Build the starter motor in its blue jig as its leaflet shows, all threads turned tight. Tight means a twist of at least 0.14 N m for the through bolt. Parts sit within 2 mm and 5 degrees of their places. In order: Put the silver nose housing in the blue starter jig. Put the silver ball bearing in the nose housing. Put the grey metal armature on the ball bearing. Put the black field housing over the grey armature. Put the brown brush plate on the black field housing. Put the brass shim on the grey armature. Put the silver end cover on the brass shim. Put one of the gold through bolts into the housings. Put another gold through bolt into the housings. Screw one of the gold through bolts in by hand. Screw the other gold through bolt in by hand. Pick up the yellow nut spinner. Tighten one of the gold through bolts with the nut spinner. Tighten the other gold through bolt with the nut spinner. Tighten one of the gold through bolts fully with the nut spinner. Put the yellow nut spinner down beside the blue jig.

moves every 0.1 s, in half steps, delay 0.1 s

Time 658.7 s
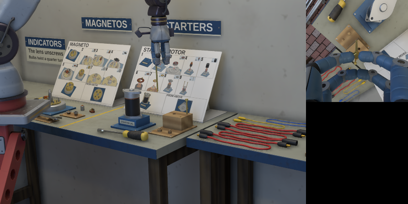C514 R506581722501600501467500594006t518489630i518510631m482506631r482495631e439465678

R455488527500410500500i499494497
R454490525500408500500t501504498i499494497
R452492526500408500500i499495497
R454496525501410502500i499494497
R456498524499414503500i498494497
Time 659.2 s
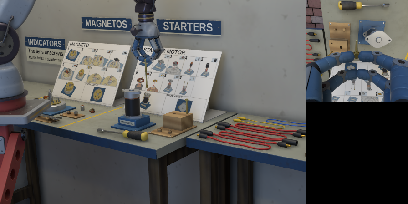C514 R494578729501600502409500541006t519489630i518510631m482506631r482495631e432462679

R461502520500420500500i498494497
R470502517500440500500i498494497
R482504509500462500500i498494497
R492504505500482500500i498494497
R497504502i499494497
